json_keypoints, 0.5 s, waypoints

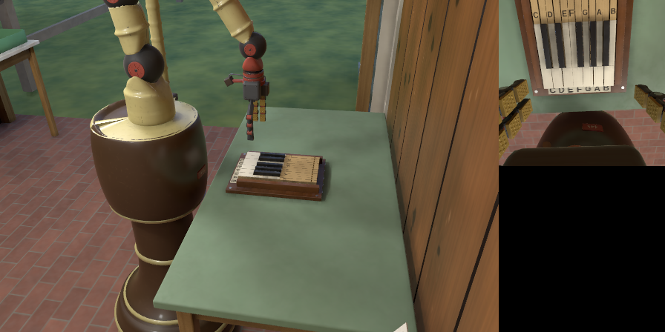R 386 53 1001, 0 -1 -100, 15 -99 1, 132. Base. Camera 832 -1145 1640, -31 80 -52, 94 35 -3
{"arm": {"points": [386.1, 53.8, 1121.5, 374.9, 128.1, 1001.1, 397.4, -21.7, 1001.9]}, "base": [0.0, 0.0, 0.000]}

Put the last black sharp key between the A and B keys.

{"done": true}
